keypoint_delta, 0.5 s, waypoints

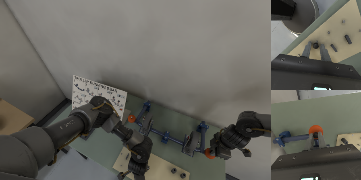R 413 710 214, -1 100 1, -33 1 -95, 17. L 12 801 133, 0 100 0, -18 -1 98, 30. Base. Camera 816, 0 73 69, 100 0 0

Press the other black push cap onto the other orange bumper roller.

R499502500495500485506499516 L499500501508501470497500529 B500500500
